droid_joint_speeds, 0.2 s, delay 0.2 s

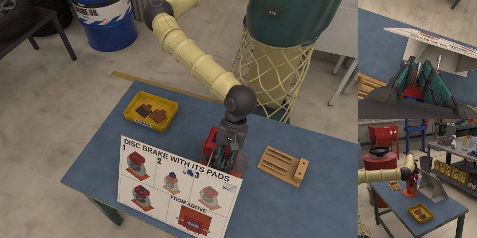R joints 88 13 90 83 -109 -79 -120, 866 144 230, 34 6 -94, 19 -98 0, 22. Torso joints 691. Base. Camera 1232 271 976, -46 -38 -80, -57 82 -6

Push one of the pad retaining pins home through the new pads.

[-0.03, -0.08, 0.09, -0.21, -0.01, -0.03, -0.15, 0.80, 0.005, 0.000, 0.000, 0.00]
